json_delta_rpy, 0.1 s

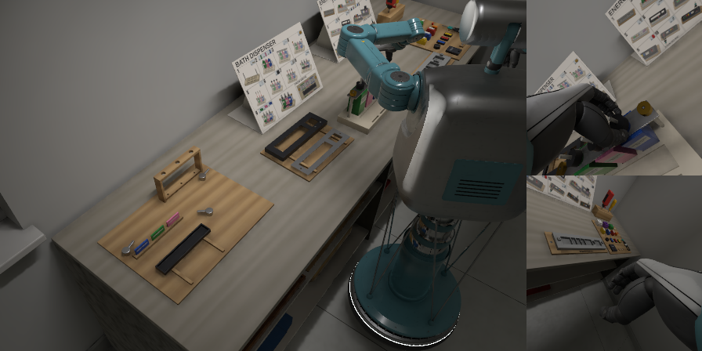R 519 -251 224, 0 0 -100, 100 -1 0, 35, tips 15 22 124, 24 72 125, 7 72 125. L 567 221 166, 0 0 -100, -44 -90 0, 29, tips 15 -24 124, 24 -68 126, 6 -68 126. Base. Camera -1045 505 1139, 69 8 -72, 12 -99 1

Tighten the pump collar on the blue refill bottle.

{"left": {"position": {"x": 0.2, "y": -0.3, "z": -0.3}, "rotation": {"roll": -0.1, "pitch": 0.4, "yaw": -9.2}, "grip": 0.21, "thumb": {"thumb_x": 1.0, "thumb_y": -10.9, "thumb_z": -1.8}, "index": {"index_x": 0.1, "index_y": 3.9, "index_z": -0.8}, "middle": {"middle_x": 0.0, "middle_y": 4.6, "middle_z": -1.8}}}
